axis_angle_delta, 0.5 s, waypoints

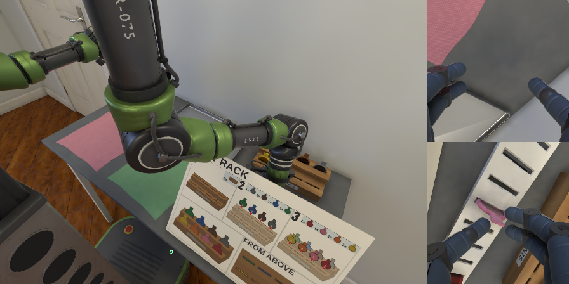R 314 -446 70, 21 6 -98, 93 31 21, 16, tips 0 -17 145, 12 16 146, -12 16 147. L 474 197 168, 17 0 -99, 89 42 15, 69, tips 0 44 146, 12 -43 147, -12 -43 147. Base. Camera -113 -402 661, 65 23 -72, 40 -91 7

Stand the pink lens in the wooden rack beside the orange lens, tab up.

right position: 0.0 0.0 0.0; gripper: 0.0; thumb: 0.0 1.0 0.0; index: 0.0 -0.7 0.0; middle: 0.0 -0.9 0.0
left position: 0.0 0.0 0.0; gripper: 7.0; thumb: 0.0 0.0 0.0; index: 0.0 0.0 0.0; middle: 0.0 0.0 0.0
base: 0.0 0.0 0.0
